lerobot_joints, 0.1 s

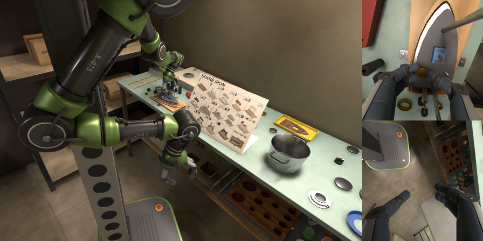R joints -3 -48 130 0 -104 1, 161 -216 152, 31 1 -95, 95 4 31, 49, tips 0 -34 146, 12 32 147, -12 32 147. L joints 51 22 51 -16 -109 -24, 333 573 56, 1 1 -100, -89 -46 -1, 15, tips 0 17 146, 12 -15 147, -12 -15 147. Torso joints 827. Base. Camera -28 -694 775, 28 76 -59, 95 -31 4
{"right_j1.pos": -2.9, "right_j2.pos": -48.2, "right_j3.pos": 130.2, "right_j4.pos": 0.2, "right_j5.pos": -104.1, "right_j6.pos": 0.7, "right_grip.pos": 39, "right_thumb_x.pos": 0.0, "right_thumb_y.pos": -33.9, "right_thumb_z.pos": 145.8, "right_index_x.pos": 11.5, "right_index_y.pos": 32.5, "right_index_z.pos": 146.7, "right_middle_x.pos": -11.5, "right_middle_y.pos": 32.5, "right_middle_z.pos": 146.7, "left_j1.pos": 50.7, "left_j2.pos": 22.4, "left_j3.pos": 50.7, "left_j4.pos": -15.6, "left_j5.pos": -109.2, "left_j6.pos": -23.5, "left_grip.pos": 12, "left_thumb_x.pos": 0.0, "left_thumb_y.pos": 17.0, "left_thumb_z.pos": 145.7, "left_index_x.pos": 11.5, "left_index_y.pos": -15.0, "left_index_z.pos": 146.5, "left_middle_x.pos": -11.5, "left_middle_y.pos": -15.3, "left_middle_z.pos": 146.6, "t1.pos": 827.0, "forward.pos": 0.0, "left.pos": 0.0, "turn_left.pos": 0.0}

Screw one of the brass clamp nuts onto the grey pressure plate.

{"right_j1.pos": -2.7, "right_j2.pos": -48.2, "right_j3.pos": 130.2, "right_j4.pos": 0.1, "right_j5.pos": -104.1, "right_j6.pos": 0.5, "right_grip.pos": 39, "right_thumb_x.pos": 0.0, "right_thumb_y.pos": -34.2, "right_thumb_z.pos": 145.9, "right_index_x.pos": 11.5, "right_index_y.pos": 32.8, "right_index_z.pos": 146.7, "right_middle_x.pos": -11.5, "right_middle_y.pos": 32.8, "right_middle_z.pos": 146.7, "left_j1.pos": 49.0, "left_j2.pos": 20.6, "left_j3.pos": 53.5, "left_j4.pos": -22.5, "left_j5.pos": -106.5, "left_j6.pos": -35.2, "left_grip.pos": 0, "left_thumb_x.pos": 0.0, "left_thumb_y.pos": 4.0, "left_thumb_z.pos": 139.7, "left_index_x.pos": 11.5, "left_index_y.pos": -4.6, "left_index_z.pos": 142.7, "left_middle_x.pos": -11.5, "left_middle_y.pos": -5.1, "left_middle_z.pos": 143.0, "t1.pos": 827.0, "forward.pos": -0.1, "left.pos": 0.1, "turn_left.pos": 0.0}
